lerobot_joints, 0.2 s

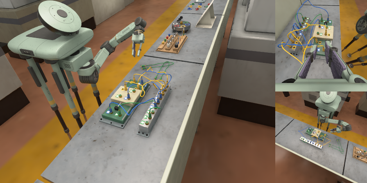R joints -104 94 57 92 29 109 66, 495 250 251, 15 -76 -63, -99 -16 -5, 24. Torso joints 595. Base. Camera 1083 -825 893, -39 67 -63, 90 43 -9
{"j1.pos": -104.1, "j2.pos": 93.7, "j3.pos": 56.6, "j4.pos": 92.0, "j5.pos": 29.2, "j6.pos": 108.8, "j7.pos": 65.6, "grip.pos": 20, "t1.pos": 595.4, "forward.pos": 0.0, "left.pos": 0.0, "turn_left.pos": 0.0}

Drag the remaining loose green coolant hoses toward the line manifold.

{"j1.pos": -103.6, "j2.pos": 100.6, "j3.pos": 63.3, "j4.pos": 85.9, "j5.pos": 34.4, "j6.pos": 109.5, "j7.pos": 75.4, "grip.pos": 20, "t1.pos": 595.6, "forward.pos": 0.0, "left.pos": 0.0, "turn_left.pos": 0.0}
